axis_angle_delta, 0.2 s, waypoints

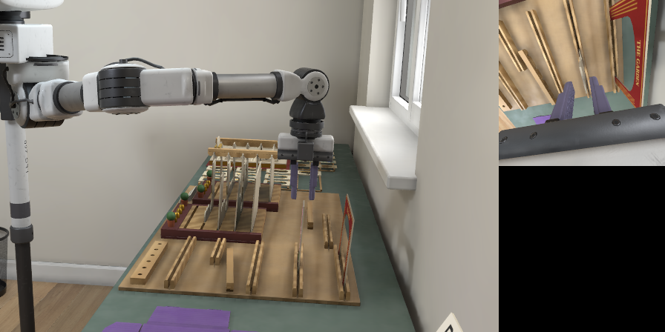R 841 -125 181, 0 -1 -100, 100 -1 0, 25. Base. Camera 816 -1447 526, -6 97 -22, 100 7 3

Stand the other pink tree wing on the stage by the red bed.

position: -0.2 0.1 -2.5; rotation: 0.97 0.09 -0.25 0.1
base: 0.0 0.0 0.0
